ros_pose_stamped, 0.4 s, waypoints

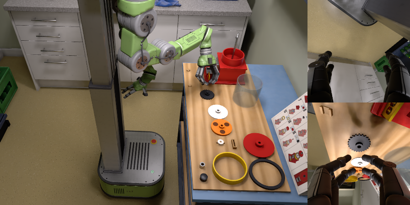R 431 -7 947, 16 -51 -85, 95 30 0, 24, tips 18 -25 145, 18 15 143, -18 15 143, -18 -15 143. L -2 257 611, -44 24 -87, -80 -55 25, 126, tips 18 74 147, 18 -74 147, -18 -74 147, -18 74 147. Base. Camera 176 -1187 1939, -2 71 -70, 100 4 1
right_pose: {position: {x: 0.4307, y: -0.0068, z: 0.9471}, orientation: {x: 0.566, y: 0.776, z: -0.165, w: 0.223}}
right_gripper: {position: 0.0241}
right_thumb: {thumb_x: 0.0185, thumb_y: -0.0249, thumb_z: 0.1448}
right_index: {index_x: 0.0184, index_y: 0.0151, index_z: 0.1431}
right_middle: {middle_x: -0.0184, middle_y: 0.0152, middle_z: 0.1429}
right_ring: {ring_x: -0.0184, ring_y: -0.0153, ring_z: 0.1431}
left_pose: {position: {x: -0.0020, y: 0.2571, z: 0.6115}, orientation: {x: 0.841, y: -0.476, z: -0.258, w: 0.003}}
left_gripper: {position: 0.1261}
left_thumb: {thumb_x: 0.0184, thumb_y: 0.0740, thumb_z: 0.1466}
left_index: {index_x: 0.0184, index_y: -0.0741, index_z: 0.1465}
left_middle: {middle_x: -0.0184, middle_y: -0.0741, middle_z: 0.1465}
left_ring: {ring_x: -0.0184, ring_y: 0.0741, ring_z: 0.1465}
base: {forward: 0.0000, left: 0.0000, turn_left: 0.000}

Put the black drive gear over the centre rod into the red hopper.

right_pose: {position: {x: 0.4312, y: -0.0084, z: 0.9404}, orientation: {x: 0.567, y: 0.776, z: -0.164, w: 0.222}}
right_gripper: {position: 0.0367}
right_thumb: {thumb_x: 0.0184, thumb_y: -0.0264, thumb_z: 0.1466}
right_index: {index_x: 0.0184, index_y: 0.0264, index_z: 0.1467}
right_middle: {middle_x: -0.0184, middle_y: 0.0265, middle_z: 0.1465}
right_ring: {ring_x: -0.0184, ring_y: -0.0266, ring_z: 0.1466}
left_pose: {position: {x: -0.0020, y: 0.2570, z: 0.6115}, orientation: {x: 0.841, y: -0.476, z: -0.258, w: 0.003}}
base: {forward: -0.0001, left: -0.0001, turn_left: 0.000}
